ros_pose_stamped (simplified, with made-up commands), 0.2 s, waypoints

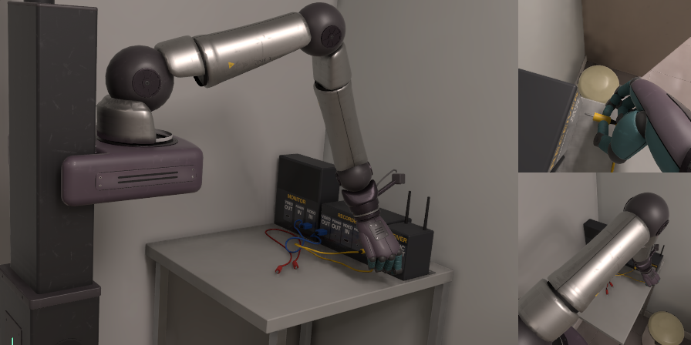R 640 -95 31, 39 30 -87, -11 -92 -37, 1, tips 18 35 106, 19 56 108, 6 45 62, -10 43 56, -22 42 51. Base. Camera -484 -1042 556, 60 77 -22, 79 -60 7
pose: {position: {x: 0.6401, y: -0.0953, z: 0.0307}, orientation: {x: -0.963, y: 0.092, z: -0.185, w: 0.173}}
gripper: {position: 0.0009}
thumb: {thumb_x: 0.0184, thumb_y: 0.0347, thumb_z: 0.1062}
index: {index_x: 0.0187, index_y: 0.0562, index_z: 0.1075}
middle: {middle_x: 0.0061, middle_y: 0.0451, middle_z: 0.0624}
ring: {ring_x: -0.0101, ring_y: 0.0433, ring_z: 0.0558}
little: {little_x: -0.0218, little_y: 0.0416, little_z: 0.0511}
base: {forward: 0.0000, left: 0.0000, turn_left: 0.000}

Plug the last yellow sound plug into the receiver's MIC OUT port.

pose: {position: {x: 0.6487, y: -0.0959, z: 0.0298}, orientation: {x: -0.966, y: 0.083, z: -0.172, w: 0.176}}
gripper: {position: 0.0000}
thumb: {thumb_x: 0.0184, thumb_y: 0.0407, thumb_z: 0.1032}
index: {index_x: 0.0198, index_y: 0.0508, index_z: 0.1045}
ring: {ring_x: -0.0103, ring_y: 0.0436, ring_z: 0.0555}
little: {little_x: -0.0214, little_y: 0.0416, little_z: 0.0511}
base: {forward: 0.0002, left: 0.0000, turn_left: 0.000}
